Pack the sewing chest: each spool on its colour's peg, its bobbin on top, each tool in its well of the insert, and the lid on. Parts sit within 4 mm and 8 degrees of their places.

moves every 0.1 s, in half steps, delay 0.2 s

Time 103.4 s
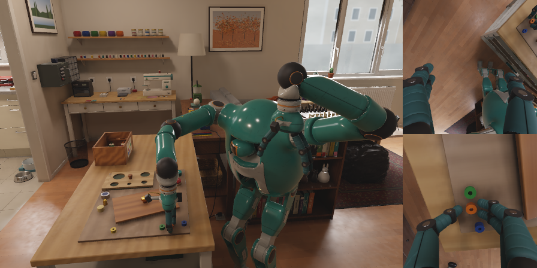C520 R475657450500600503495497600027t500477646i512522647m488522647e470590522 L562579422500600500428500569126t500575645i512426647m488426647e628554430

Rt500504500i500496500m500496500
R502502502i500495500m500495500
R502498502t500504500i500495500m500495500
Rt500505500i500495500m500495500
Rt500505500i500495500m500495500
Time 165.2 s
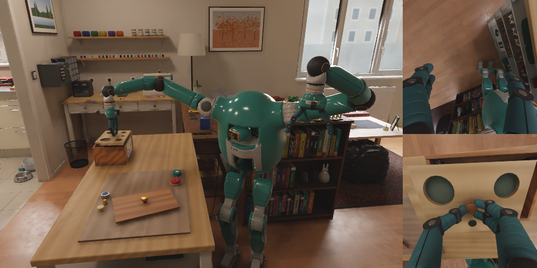C520 R379621604500600500492500600009t500487645i512515646m488513646e442559645 L604579481500600500409500541126t500575645i512426647m488426647e663554510

R491502523499500495500
R487504529500500493500
R485504528500498493500
R487504529500498493500
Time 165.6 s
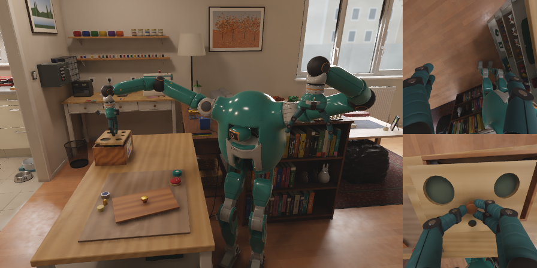C520 R378621606502600500492500600009t500487645i512515646m488513646e441560644 L604579481500600500409500541126t500575645i512426647m488426647e663554510

R489504526500498493500
R492510516
R496516507
R498512503
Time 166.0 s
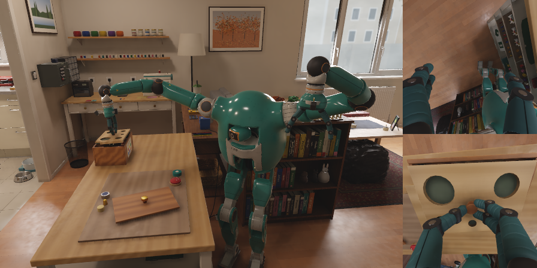C520 R375622613508600499491501600009t500487645i512515646m488513646e439564643 L604579481500600500409500541126t500575645i512426647m488426647e663554510

R495502504
R495498504
R495498504502500501500
R500502500505500508500
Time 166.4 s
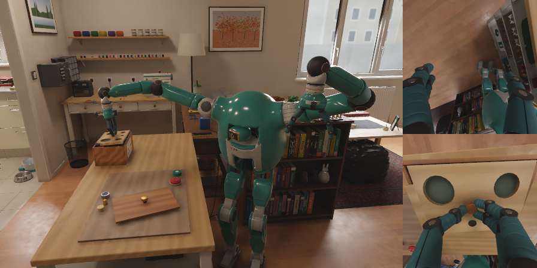C520 R375625614509600500491501600009t500487645i512515646m488513646e438565643 L604579481500600500409500541126t500575645i512426647m488426647e663554510

R504510498506502513500
R504516498505502510500
R503520499502500504500t500523488i500479490
R500514500
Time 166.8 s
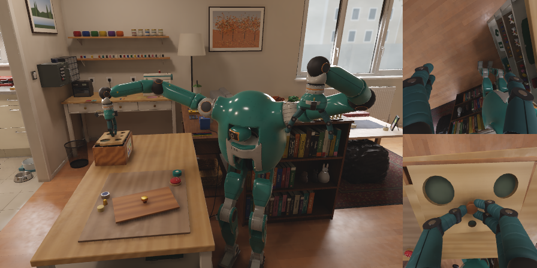C520 R374626614504600502491498600009t500487645i512515646m488513646e440562644 L604579481500600500409500541126t500575645i512426647m488426647e663554510

R497506501
hold
hold
R500514500
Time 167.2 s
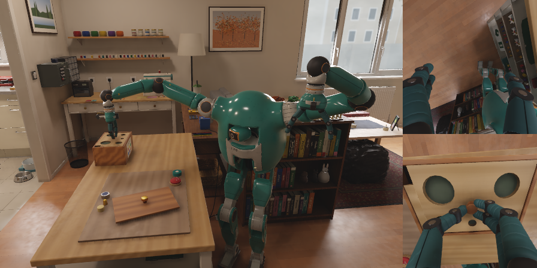C520 R375629614502600503491497600009t500487645i512515646m488513646e440562644 L604579481500600500409500541126t500575645i512426647m488426647e663554510

R500528500
R498534499
R497532501
R499520502
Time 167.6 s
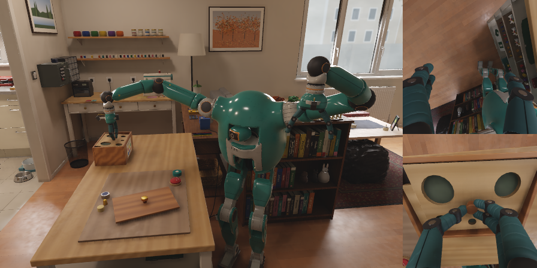C520 R375632614502600503491497600009t500487645i512515646m488513646e440562644 L604579481500600500409500541126t500575645i512426647m488426647e663554510

R500504500
hold
hold
R500502500t500518492i500484494m500486494
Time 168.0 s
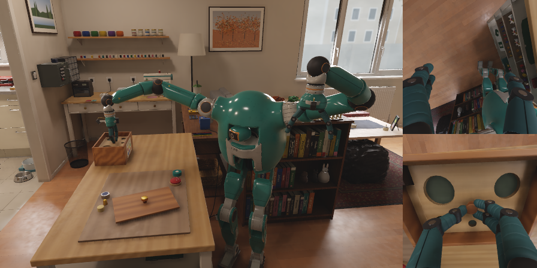C520 R375636614502600503491497600009t500487645i512515646m488512646e439563644 L604579481500600500409500541126t500575645i512426647m488426647e663554510

Rt500506497i500494498m500495498
Rt500499500i500501500m500501500
R500498500t500498500i500502500m500502500
R503478499t500497500i500503500m500503500
R505454496t500497500i500504500m500504500
R524440480t500488500i500512500m500512500
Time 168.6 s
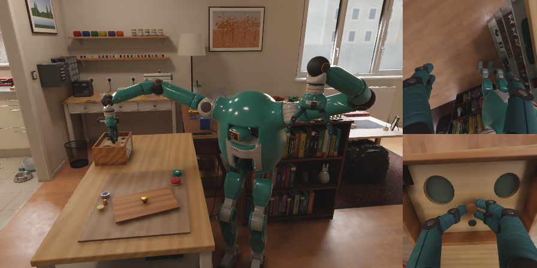C520 R375635614502600503491497600015t500484645i512518647m488515646e439563644 L604579481500600500409500541126t500575645i512426647m488426647e663554510

R548444459t500480500i500519500m500520500e520466517
R572466439t500478500i500520500m500521500
R586494424498502499500i500512500m500515500
R595512417
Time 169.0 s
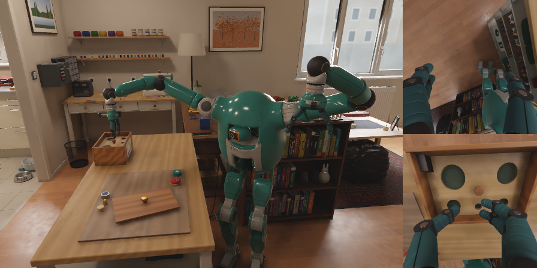C520 R382624608502600503491497600044t500469646i512532647m488529647e442558646 L604579481500600500409500541126t500575645i512426647m488426647e663554510

R595516417
R595516417498500499500
R595518417
R594518419498502499500
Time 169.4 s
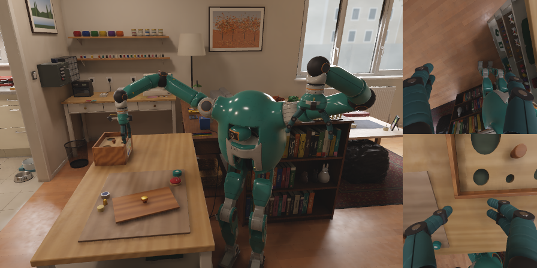C520 R402626590501600503492497600064t500459645i512540647m488540647e445553647 L604579481500600500409500541126t500575645i512426647m488426647e663554510

R594518419
R595518417
R594518419
R597518418498502499500e460596438
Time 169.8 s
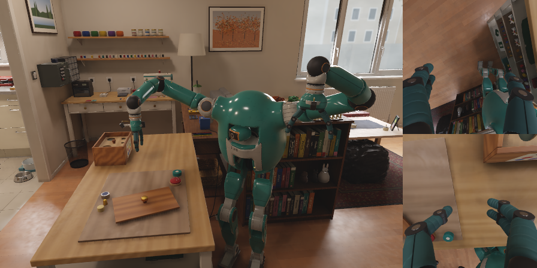C520 R423630572501600502492498600064t500458645i512540647m488540647e441559644 L604579481500600500409500541126t500575645i512426647m488426647e663554510

R597516418e468590417
R595516417
R594516419
R595520420
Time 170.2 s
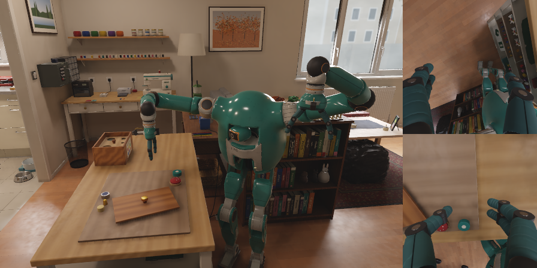C520 R440633557500600501493499600064t500458645i512540647m488540647e432579630 L604579481500600500409500541126t500575645i512426647m488426647e663554510

R594518419497500501500
R587520426e519524399
R572520439e522510417
R552524457500502500500e518514443
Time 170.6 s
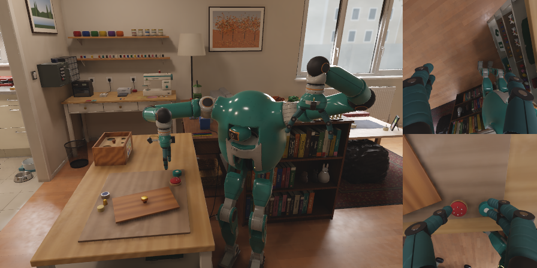C520 R463638537500600500493500600064t500458645i512540647m488540647e433594605 L604579481500600500409500541126t500575645i512426647m488426647e663554510

R531528472
R513522489
hold
hold
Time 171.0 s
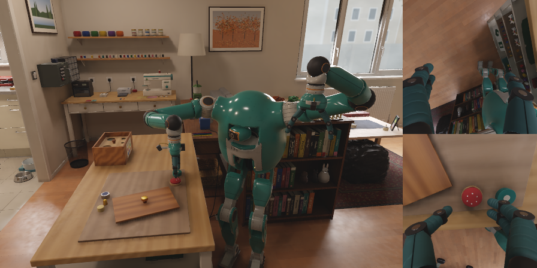C520 R473643528500600500494500600064t500458645i512540647m488540647e437597592 L604579481500600500409500541126t500575645i512426647m488426647e663554510

hold
R495514504
R489530507
R491544506
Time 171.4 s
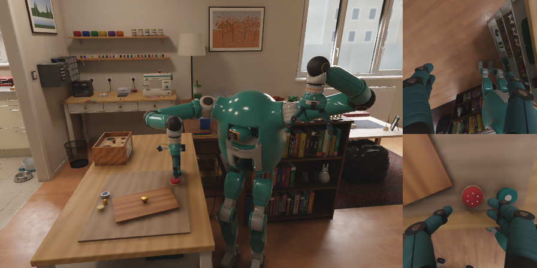C520 R473643528500600500494500600064t500458645i512540647m488540647e437598592 L604579481500600500409500541126t500575645i512426647m488426647e663554510

R495548504500498500500
R499540502
R497528501
R500514500
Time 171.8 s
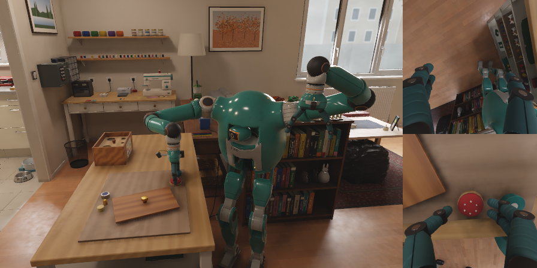C520 R472653530500600500493500600064t500458645i512540647m488540647e436601594 L604579481500600500409500541126t500575645i512426647m488426647e663554510

hold
R500500500
hold
Rt500504500i500496500m500496500
Rt500505500i500495500m500495500
Rt500505500i500495500m500495500
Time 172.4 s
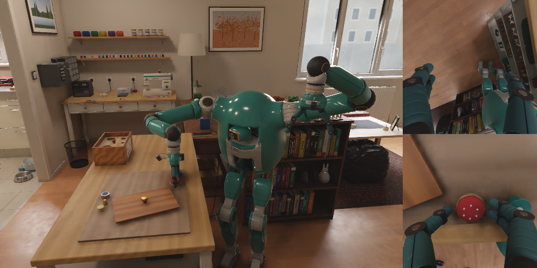C520 R471655530500600500493500600064t500458645i512540647m488540647e436603595 L604579481500600500409500541126t500575645i512426647m488426647e663554510

Rt500505500i500495500m500495500
Rt500505500i500495500m500495500
Rt500505500i500495500m500495500
Rt500505500i500495500m500495500
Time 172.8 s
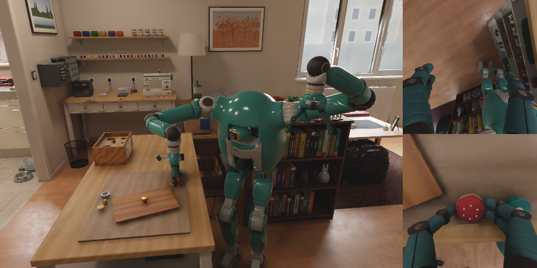C520 R471655530500600500493500600052t500465646i512534647m488534647e436603595 L604579481500600500409500541126t500575645i512426647m488426647e663554510

Rt500500499i500495500m500499500
Rt500503499i500498499m500498499
Rt500508499i500495499m500495499
Rt500513497i500493498m500492498
Ri500492498
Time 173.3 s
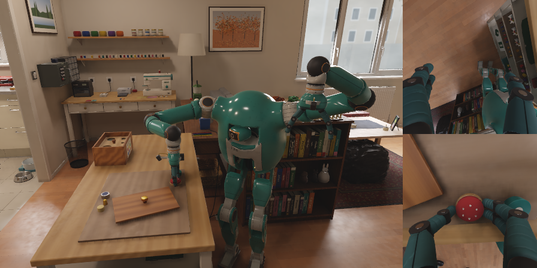C520 R471655530500600500493500600047t500466645i512530647m488531647e436603595 L604579481500600500409500541126t500575645i512426647m488426647e663554510

R500498500i500491498m500491498
R500482500t500511498
R496462502
R477450514
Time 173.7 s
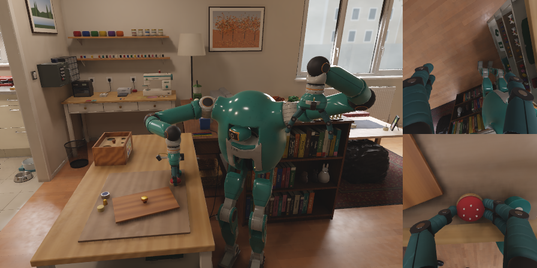C520 R471655530500600500493500600045t500469645i512530647m488531646e436603595 L604579481500600500409500541126t500575645i512426647m488426647e663554510

R454446530
R428454550
R409466562
R400470568
